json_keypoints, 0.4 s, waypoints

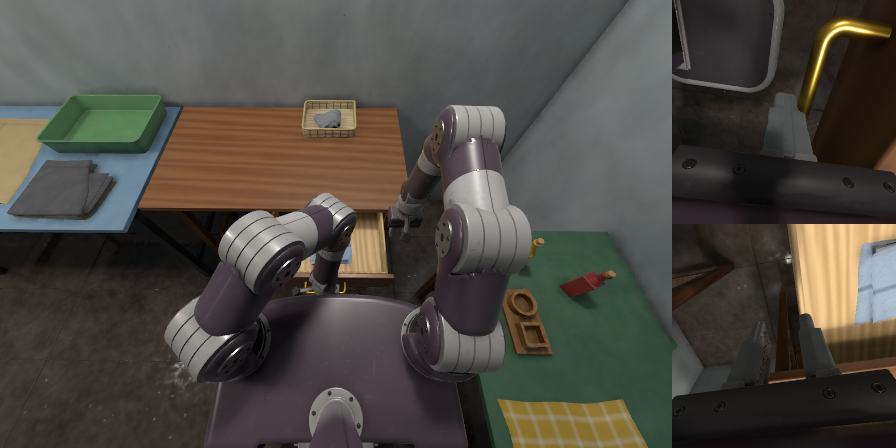R 415 -206 873, 0 0 -100, 0 100 0, 32. L 239 32 712, 0 0 -100, 100 -2 0, 0. Base. Head 0 60. Camera 9 -2 1640, 50 0 -87, 0 -100 0
{"right": {"points": [414.7, -206.3, 993.0, 414.6, -231.7, 872.9, 414.5, -180.1, 873.1]}, "left": {"points": [238.6, 32.8, 831.8, 248.9, 32.2, 711.8, 228.9, 32.6, 711.8]}, "base": [0.0, 0.0, 0.000], "head": [0.000, 1.051]}

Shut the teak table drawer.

{"right": {"points": [415.0, -206.0, 992.8, 414.8, -231.6, 872.7, 414.7, -179.9, 872.8]}, "left": {"points": [319.2, 36.5, 831.4, 339.3, 30.8, 712.8, 319.4, 31.1, 711.1]}, "base": [-0.1, 0.0, 0.000], "head": [-0.001, 1.049]}
